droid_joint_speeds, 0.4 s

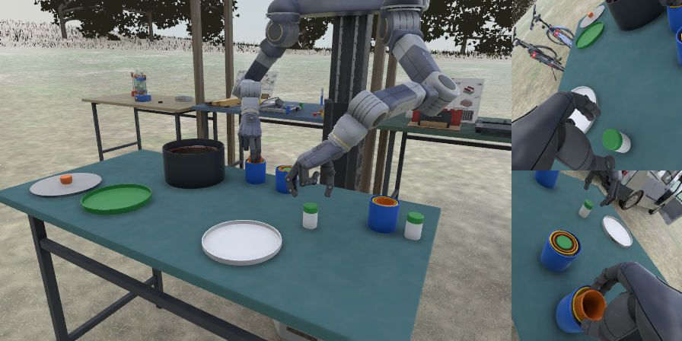R joints 95 39 -122 115 30 -55 3, 377 -153 88, 0 0 -100, 85 53 0, 41, tips 15 18 124, 24 74 125, 6 73 125, -10 43 56, -22 42 51. L joints 33 55 -69 55 81 -62 -57, 591 139 97, 0 0 -100, -41 91 0, 64, tips 15 -7 124, 23 -86 125, 6 -86 125, -10 -40 66, -21 -39 59. Torso joints 677. Base. Camera 1354 437 426, -81 -49 -32, -52 86 0

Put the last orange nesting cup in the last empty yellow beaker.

[-0.04, 0.03, 0.00, -0.01, 0.00, 0.03, 0.04, 0.73, -0.001, -0.022, 0.007, 0.002, 0.012, 0.003, 0.000, 0.011, 0.005, 0.000, 0.000, 0.000, 0.000, 0.000, 0.000, -0.01, -0.05, -0.01, -0.06, 0.00, 0.05, -0.08, 0.44, 0.000, -0.022, 0.000, 0.000, 0.021, 0.000, 0.000, 0.022, 0.000, 0.000, 0.000, 0.000, 0.000, 0.000, 0.000, 0.002, 0.000, 0.000, 0.000]
